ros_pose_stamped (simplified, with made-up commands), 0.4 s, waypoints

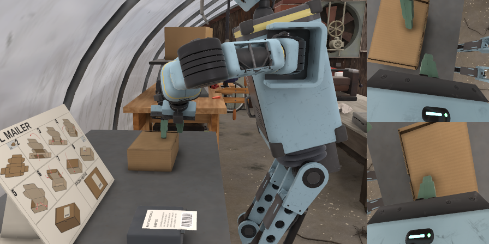R 428 -21 96, 0 48 -87, 100 -2 -1, 0. L 353 89 154, 3 -56 -83, -100 2 -5, 0. Base. Camera 255 1182 446, 8 -97 -24, -100 -8 0
right_pose: {position: {x: 0.4285, y: -0.0209, z: 0.0960}, orientation: {x: -0.691, y: -0.678, z: -0.176, w: 0.177}}
right_gripper: {position: 0.0000}
left_pose: {position: {x: 0.3530, y: 0.0886, z: 0.1538}, orientation: {x: 0.664, y: -0.687, z: 0.222, w: 0.195}}
left_gripper: {position: 0.0000}
base: {forward: 0.0000, left: 0.0000, turn_left: 0.000}

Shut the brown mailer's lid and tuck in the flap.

right_pose: {position: {x: 0.4529, y: -0.0381, z: 0.1339}, orientation: {x: -0.696, y: -0.686, z: -0.159, w: 0.142}}
left_pose: {position: {x: 0.3529, y: 0.0891, z: 0.1530}, orientation: {x: 0.664, y: -0.687, z: 0.221, w: 0.196}}
base: {forward: -0.0001, left: 0.0000, turn_left: 0.000}
